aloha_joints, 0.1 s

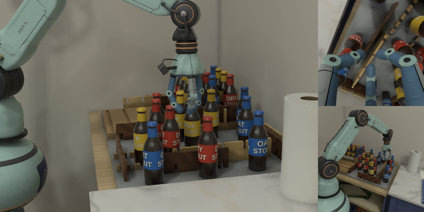R joints 22 29 81 -2 64 -114, 516 -227 197, -1 -7 -100, -4 100 -7, 25, tips 0 -21 147, 18 10 147, -18 10 147. Torso joints 317. Base. Camera 229 -1381 511, 17 95 -25, 98 -18 -3
[0.390, 0.508, 1.419, -0.040, 1.126, -1.986, 0.18, 0.000, -0.021, 0.147, 0.018, 0.010, 0.147, -0.018, 0.010, 0.147, 0.317, 0.000, 0.000, 0.000]

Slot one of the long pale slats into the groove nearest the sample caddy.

[0.324, 0.644, 1.251, -0.060, 1.145, -1.930, 0.18, 0.000, -0.021, 0.147, 0.018, 0.010, 0.146, -0.018, 0.010, 0.146, 0.317, 0.000, 0.000, 0.000]
